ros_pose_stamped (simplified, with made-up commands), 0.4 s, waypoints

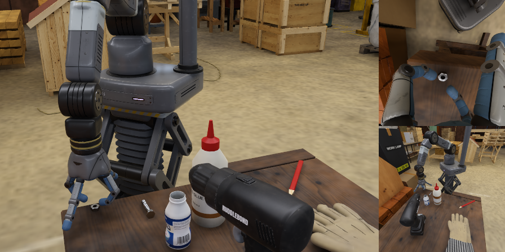R 416 143 17, 0 0 -100, -12 99 0, 28, tips 0 -21 111, 95 0 110, 0 21 111, -95 0 110. Camera 935 594 466, -84 -37 -39, -41 91 0
pose: {position: {x: 0.4160, y: 0.1431, z: 0.0168}, orientation: {x: 0.060, y: -0.998, z: 0.002, w: 0.002}}
gripper: {position: 0.0279}
thumb: {thumb_x: 0.0000, thumb_y: -0.0207, thumb_z: 0.1114}
index: {index_x: 0.0950, index_y: 0.0000, index_z: 0.1097}
middle: {middle_x: 0.0000, middle_y: 0.0206, middle_z: 0.1111}
ring: {ring_x: -0.0950, ring_y: 0.0000, ring_z: 0.1097}

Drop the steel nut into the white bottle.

pose: {position: {x: 0.4158, y: 0.1433, z: -0.0038}, orientation: {x: 0.060, y: -0.998, z: 0.002, w: 0.001}}
gripper: {position: 0.0281}
thumb: {thumb_x: 0.0000, thumb_y: -0.0206, thumb_z: 0.1116}
index: {index_x: 0.0965, index_y: 0.0000, index_z: 0.1082}
middle: {middle_x: 0.0000, middle_y: 0.0205, middle_z: 0.1115}
ring: {ring_x: -0.0965, ring_y: 0.0000, ring_z: 0.1082}
